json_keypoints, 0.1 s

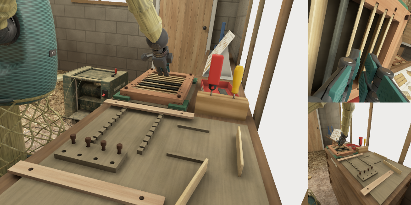R 698 75 98, 16 69 -71, 15 69 71, 11. Base. Camera 693 -975 344, -3 93 -36, 100 6 7
{"arm": {"points": [678.3, -8.2, 182.9, 695.4, 63.9, 87.2, 700.0, 85.2, 109.1]}, "base": [0.0, 0.0, 0.000]}

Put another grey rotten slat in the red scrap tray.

{"arm": {"points": [672.5, -50.0, 174.5, 688.1, 22.6, 78.9, 692.7, 43.9, 100.9]}, "base": [-0.2, 0.0, 0.000]}
